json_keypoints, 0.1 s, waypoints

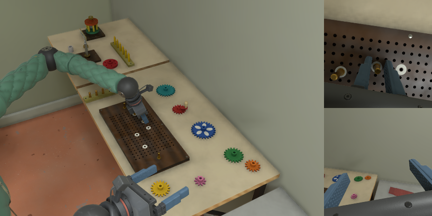R 653 -359 424, 93 37 -7, 37 -90 25, 110. L 762 284 34, 33 3 -94, 9 -100 -1, 24. Base. Camera 475 -867 1121, 23 72 -65, 95 -30 1
{"right": {"points": [541.2, -403.4, 432.5, 628.3, -301.3, 407.8, 676.8, -417.6, 439.6]}, "left": {"points": [722.9, 279.7, 147.0, 764.3, 262.1, 33.6, 760.3, 305.5, 33.8]}, "base": [0.0, 0.0, 0.000]}

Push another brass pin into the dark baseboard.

{"right": {"points": [540.3, -403.5, 432.8, 627.5, -301.4, 408.2, 675.9, -417.7, 440.3]}, "left": {"points": [721.0, 280.3, 148.9, 763.2, 262.1, 35.9, 759.2, 305.4, 35.8]}, "base": [0.0, 0.0, 0.001]}
